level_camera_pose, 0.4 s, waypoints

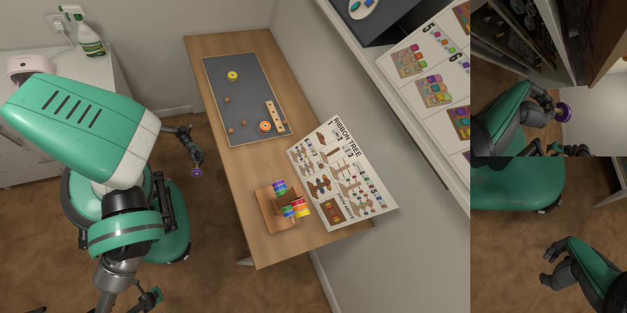R -276 1392 -174, -49 77 -42, 58 64 50, 30, tips 15 24 125, 24 69 126, 6 69 125, -10 40 66, -21 39 59. L -67 1151 495, 1 -21 -98, -90 -43 8, 0, tips 17 -41 123, 24 -54 125, 5 -55 124, -10 -43 56, -22 -42 51. Base. Camera 1783, 12 90 43, 99 -13 0
R431848206451577458558564550030t500500500i500500500m500500500r500500500l500500500 L483788374501479402410457508000t500500500i500500500m500500500r500500500l500500500 B500500500

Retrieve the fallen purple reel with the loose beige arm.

R430841206450576458557565550030 L483782374501479402410457508000t501484494i497508497m500508496
